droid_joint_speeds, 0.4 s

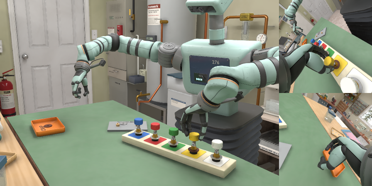R joints 77 93 -68 104 114 -52 30, 541 -327 980, -5 17 -98, 96 29 0, 14, tips 14 20 90, 14 58 92, 6 36 62. L joints 96 69 -88 95 154 -70 -49, 500 171 946, 0 0 -100, 16 99 0, 33, tips 13 -16 105, 20 -62 106, 6 -62 105. Torso joints 204. Base. Camera 1191 576 1263, -72 -65 -23, -67 74 0

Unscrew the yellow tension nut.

[0.00, 0.01, 0.00, 0.01, 0.00, 0.00, 0.01, 0.82, 0.000, 0.000, 0.000, 0.000, 0.000, 0.000, 0.000, 0.000, 0.000, -0.20, -0.30, 0.39, -0.40, 0.27, -0.99, -0.30, 0.75, 0.002, -0.018, 0.000, -0.002, 0.018, 0.000, 0.000, 0.019, 0.000, -0.001, 0.000, 0.000, 0.000]
